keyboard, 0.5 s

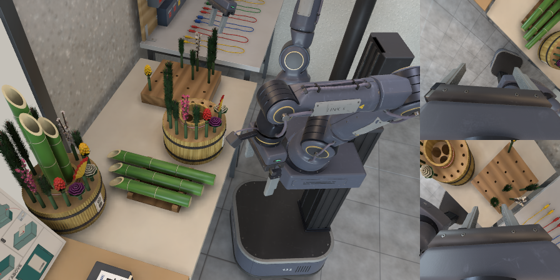R 49 794 1330, -25 95 -18, -58 0 81, 53. L 142 709 541, -3 100 -1, -31 0 95, 110. Base. Camera 1142, 2 74 67, 100 -3 0

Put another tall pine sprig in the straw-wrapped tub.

R> a4 f15 w10 e2
